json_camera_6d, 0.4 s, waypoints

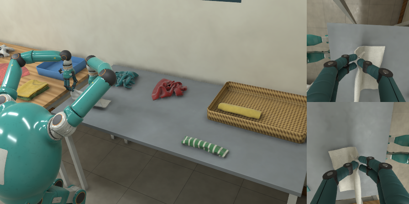R -360 -43 1964, 4 86 50, -50 45 -74, 0, tips 0 -8 144, 12 9 146, -12 9 146. L -541 -89 2059, 5 87 49, 50 -45 74, 0, tips 0 8 144, 12 -10 146, -12 -9 146. Base. Camera 1153, -10 -82 -56
{"right": {"position": [-0.360, -0.043, 1.964], "rotation": [0.866, 0.223, -0.447, -0.498, 0.454, -0.739], "gripper": 0.000, "thumb": [0.000, -0.008, 0.144], "index": [0.012, 0.009, 0.146], "middle": [-0.012, 0.009, 0.146]}, "left": {"position": [-0.541, -0.089, 2.059], "rotation": [-0.866, -0.208, 0.454, 0.497, -0.451, 0.741], "gripper": 0.000, "thumb": [0.000, 0.008, 0.144], "index": [0.012, -0.010, 0.146], "middle": [-0.012, -0.009, 0.146]}, "base": [0.000, 0.000, 0.000]}

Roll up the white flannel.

{"right": {"position": [-0.371, -0.003, 1.959], "rotation": [0.865, 0.228, -0.446, -0.501, 0.382, -0.776], "gripper": 0.000, "thumb": [0.000, -0.001, 0.141], "index": [0.012, 0.002, 0.143], "middle": [-0.012, 0.002, 0.143]}, "left": {"position": [-0.553, -0.050, 2.055], "rotation": [-0.866, -0.207, 0.454, 0.499, -0.388, 0.775], "gripper": 0.000, "thumb": [0.000, 0.001, 0.141], "index": [0.012, -0.003, 0.144], "middle": [-0.012, -0.003, 0.143]}, "base": [0.000, 0.000, 0.000]}
